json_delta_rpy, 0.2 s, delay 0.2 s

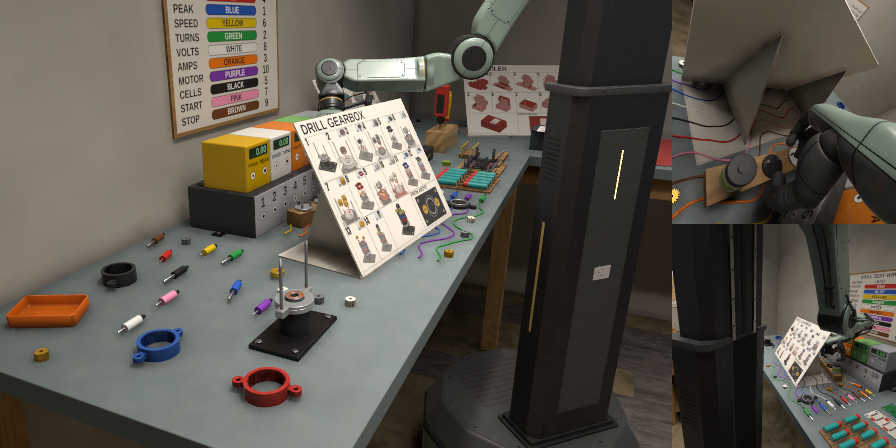R 146 527 76, 0 0 -100, -96 27 0, 31, tips 21 22 132, 21 90 133, 8 52 90, -13 49 79. Base. Camera -1112 997 443, 88 -32 -34, -34 -94 1

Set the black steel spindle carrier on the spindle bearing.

{"arm": {"position": {"x": 0.1, "y": 1.4, "z": -8.1}, "rotation": {"roll": -0.1, "pitch": 0.0, "yaw": -0.5}, "grip": 0.26}}
